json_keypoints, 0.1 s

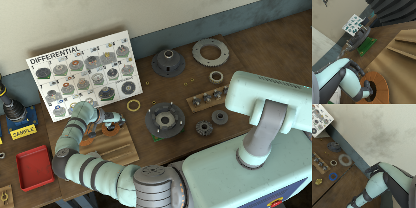R 305 -454 443, -1 0 -100, 100 0 -1, 61, tips 13 -11 103, 13 89 104, 5 37 63. L 473 249 13, 0 -9 -100, 0 100 -9, 7, tips 14 -25 90, 15 -52 91, 5 -36 56. Base. Camera -156 301 1180, 49 -18 -85, -37 -93 -1
{"right": {"points": [305.3, -454.7, 563.4, 264.2, -454.3, 443.6, 345.0, -454.2, 443.2], "thumb": [12.7, -10.6, 103.2], "index": [13.2, 88.9, 103.9], "middle": [5.3, 36.8, 62.5]}, "left": {"points": [473.6, 260.3, 132.3, 473.5, 262.8, 11.6, 473.5, 235.7, 14.0], "thumb": [14.3, -24.5, 90.0], "index": [14.9, -52.2, 91.4], "middle": [5.5, -36.4, 56.0]}, "base": [0.0, 0.0, 0.000]}

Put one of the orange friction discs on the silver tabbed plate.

{"right": {"points": [305.7, -454.4, 563.5, 264.7, -453.9, 443.7, 345.3, -453.9, 443.3], "thumb": [12.6, -10.3, 103.3], "index": [13.1, 89.0, 104.1], "middle": [5.4, 36.6, 62.8]}, "left": {"points": [472.3, 254.3, 148.8, 472.4, 254.5, 28.3, 472.4, 231.2, 30.5], "thumb": [14.5, -26.3, 89.1], "index": [15.7, -47.5, 89.5], "middle": [5.5, -36.4, 55.0]}, "base": [0.0, -0.2, 0.000]}
